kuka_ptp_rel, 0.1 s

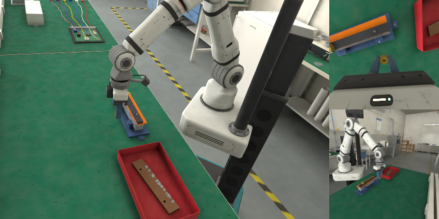R joints -54 25 109 0 45 17, 350 404 92, 0 1 -100, -60 80 1, 24. Torso joints 411. Base. Camera -50 1059 689, 26 -77 -59, -89 -42 15

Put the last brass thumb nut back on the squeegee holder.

PTP_REL {A1 0.11, A2 -1.08, A3 1.02, A4 0.28, A5 0.17, A6 -7.92}
GRIP(0.0)
